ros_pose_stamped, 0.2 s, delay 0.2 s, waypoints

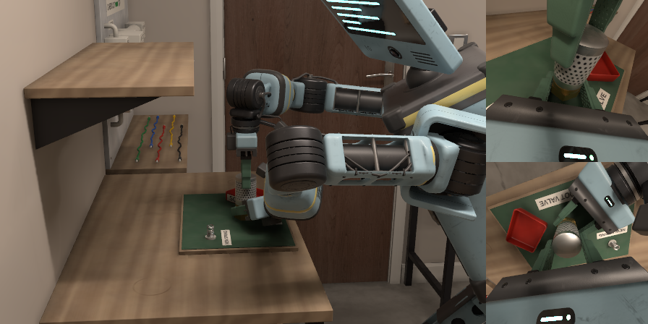R 522 31 958, 0 0 -100, -23 97 0, 49. L 521 32 884, 68 -63 -38, -68 -73 -1, 49. Base. Camera 248 1393 1423, 19 -94 -29, -98 -20 0
right_pose: {position: {x: 0.5215, y: 0.0306, z: 0.9582}, orientation: {x: -0.117, y: 0.993, z: 0.000, w: 0.001}}
right_gripper: {position: 0.0490}
left_pose: {position: {x: 0.5207, y: 0.0315, z: 0.8842}, orientation: {x: 0.771, y: -0.306, z: 0.520, w: 0.202}}
left_gripper: {position: 0.0492}
base: {forward: 0.0000, left: 0.0000, turn_left: 0.000}

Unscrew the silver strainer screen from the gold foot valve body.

right_pose: {position: {x: 0.5214, y: 0.0305, z: 0.9574}, orientation: {x: -0.499, y: 0.867, z: 0.001, w: 0.002}}
right_gripper: {position: 0.0395}
left_pose: {position: {x: 0.5205, y: 0.0323, z: 0.8842}, orientation: {x: 0.772, y: -0.304, z: 0.521, w: 0.202}}
left_gripper: {position: 0.0395}
base: {forward: 0.0000, left: -0.0006, turn_left: 0.000}
